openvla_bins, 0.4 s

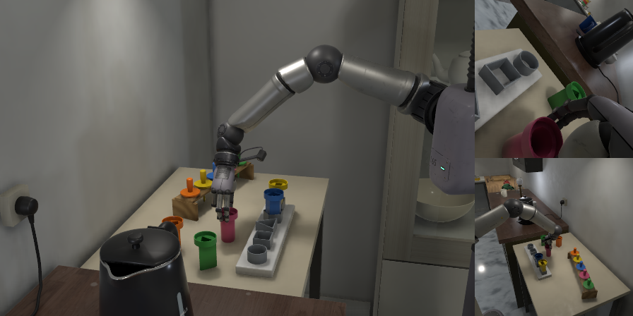R -26 136 1314, 1 94 35, -23 34 -91, 48, tips 13 8 104, 20 69 105, 5 68 105, -8 34 55. Base. Camera 658, -2 -94 -34

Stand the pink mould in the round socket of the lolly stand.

128 113 121 128 128 128 98 129 140 126 127 123 128 128 124 127 128 128 126 128 128 128
